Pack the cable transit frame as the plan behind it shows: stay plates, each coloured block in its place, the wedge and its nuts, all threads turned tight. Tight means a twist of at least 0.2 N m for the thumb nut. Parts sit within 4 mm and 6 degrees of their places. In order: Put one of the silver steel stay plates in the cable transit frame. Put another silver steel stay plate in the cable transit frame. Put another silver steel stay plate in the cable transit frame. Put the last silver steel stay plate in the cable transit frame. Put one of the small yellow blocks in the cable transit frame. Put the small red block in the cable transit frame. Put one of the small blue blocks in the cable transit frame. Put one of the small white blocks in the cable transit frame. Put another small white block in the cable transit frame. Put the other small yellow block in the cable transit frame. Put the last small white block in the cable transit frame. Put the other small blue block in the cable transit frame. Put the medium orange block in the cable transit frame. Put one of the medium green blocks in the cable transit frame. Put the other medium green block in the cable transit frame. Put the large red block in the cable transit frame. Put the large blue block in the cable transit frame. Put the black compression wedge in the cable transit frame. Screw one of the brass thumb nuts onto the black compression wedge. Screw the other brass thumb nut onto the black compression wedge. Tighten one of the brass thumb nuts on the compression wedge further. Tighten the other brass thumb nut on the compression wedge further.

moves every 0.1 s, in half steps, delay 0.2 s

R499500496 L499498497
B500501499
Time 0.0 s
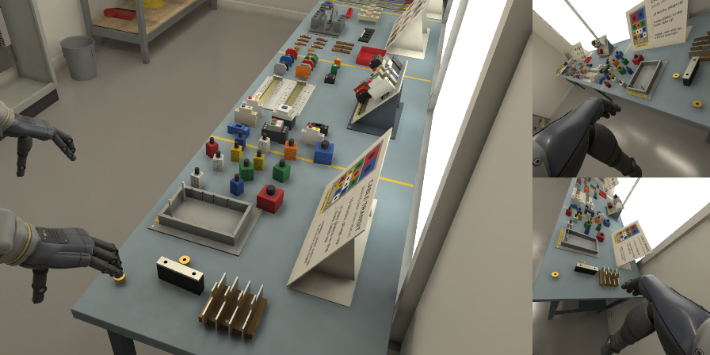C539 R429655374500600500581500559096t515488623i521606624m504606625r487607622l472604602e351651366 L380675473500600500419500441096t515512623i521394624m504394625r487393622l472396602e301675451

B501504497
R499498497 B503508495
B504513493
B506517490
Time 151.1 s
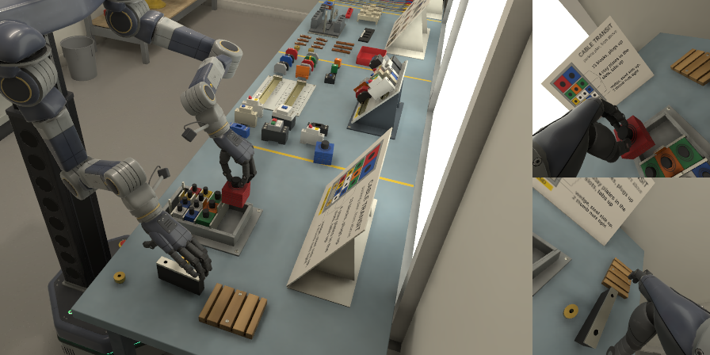C539 R457715435496600492590500457096t515464606i521630607m504630608r488631605l469624585e389703496 L490701495499600499408500539019t515471624i524436625m506437625r490458556l478458551e478657584

L492502505498502499500
L491510507499504497500
L496518505
L497526501500500500500
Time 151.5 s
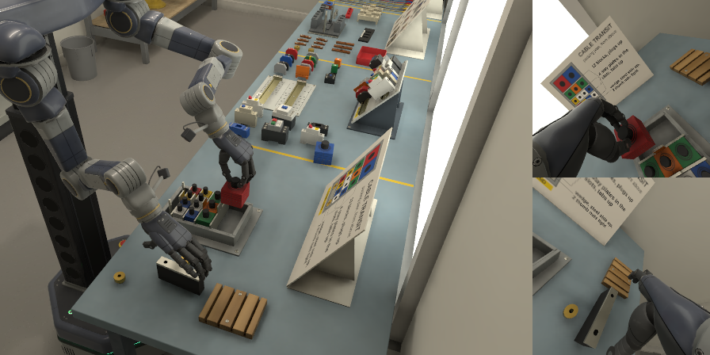C539 R457715435496600492590500457096t515464606i521630607m504630608r488631605l469624585e389703496 L490702495500600499408501540019t515471624i524436625m506437625r490457556l478458551e477658585

L497532501
L495530502e496510501
L492522504e497508503
L492516504e497508503
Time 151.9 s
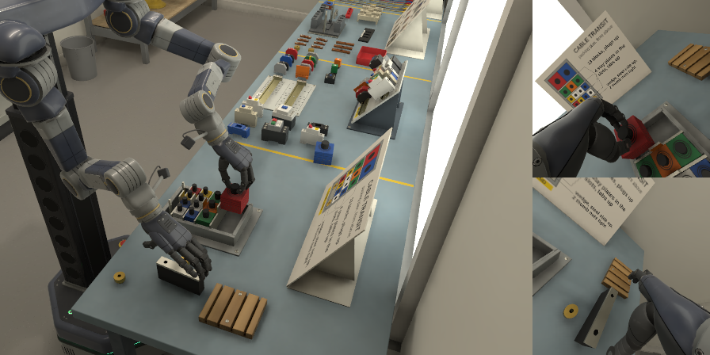C539 R457715435496600492590500457096t515464606i521630607m504630608r488631605l469624585e389703496 L489709495500600499408500540019t515471624i524436625m506437625r490457556l478458551e476661585

L495518502e497508503
L497516503
hold
hold
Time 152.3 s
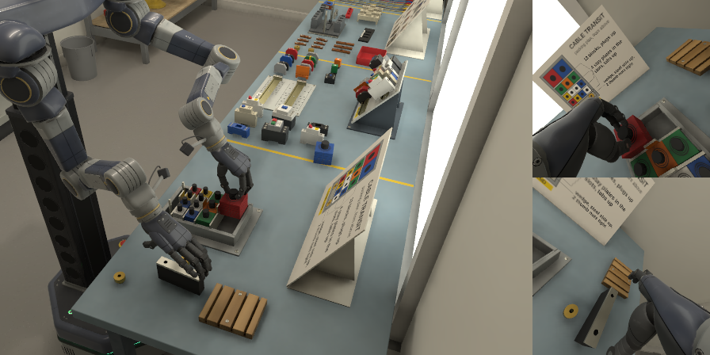C539 R457715435496600492590500457096t515464606i521630607m504630608r488631605l469624585e389703496 L489713495500600499408501540019t515471624i524436625m506437625r490457556l478458551e475662585

hold
hold
L501514503
L503530503
L501532504
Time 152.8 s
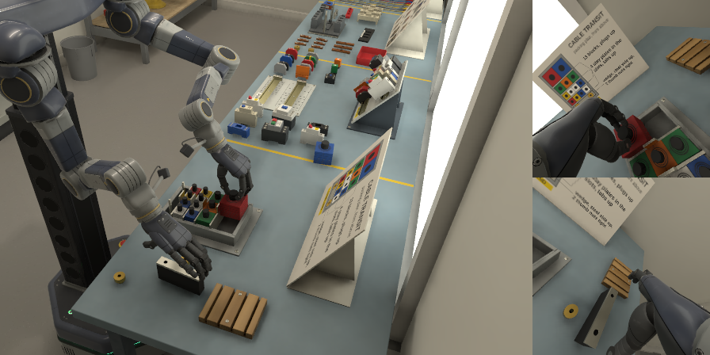C539 R457715435496600492590500457096t515464606i521630607m504630608r488631605l469624585e389703496 L489715496500600499408501540019t515471624i524436625m506437625r490457556l478458551e475663586

L499524504
L497512501
L497502501
hold
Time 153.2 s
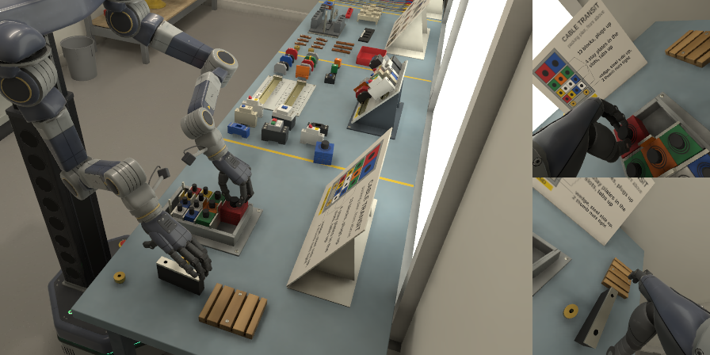C539 R457715435496600492590500457096t515464606i521630607m504630608r488631605l469624585e389703496 L489720496500600499408501540019t515471624i524436625m506437625r490457556l478458551e474666586

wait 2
Lt500492498i499505499m501504499
Lt500497500i500502500m500501500
L499496502t500501500i500499500m500499500
L497494501t500502500i500498500m499498500
L497480501t500503500i500497500m500497500e507488498
